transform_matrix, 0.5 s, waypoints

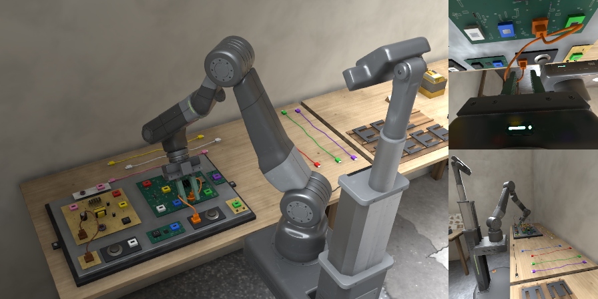R 326 224 105, -58 0 -81, -1 -100 1, 30. Base. Camera -761 731 1206, 69 -39 -61, -48 -88 2
matrix: 0.814 -0.006 -0.581 0.326 -0.010 -1.000 -0.004 0.224 -0.581 0.009 -0.814 0.105; gripper: 0.030
base: 0.000 0.000 0.000

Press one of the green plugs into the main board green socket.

matrix: 0.943 0.000 -0.333 0.345 0.002 -1.000 0.006 0.222 -0.333 -0.006 -0.943 0.204
